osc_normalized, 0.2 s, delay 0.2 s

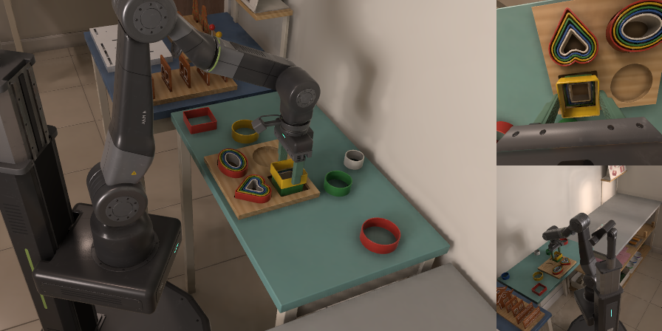R 434 169 61, 0 0 -100, -53 85 0, 68. Base. Camera 480 -819 877, -11 76 -64, 98 18 4

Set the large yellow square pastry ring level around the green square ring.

[0.001, 0.002, -0.028, -0.001, 0.001, 0.013, -0.06, 0.000, 0.000, 0.000]
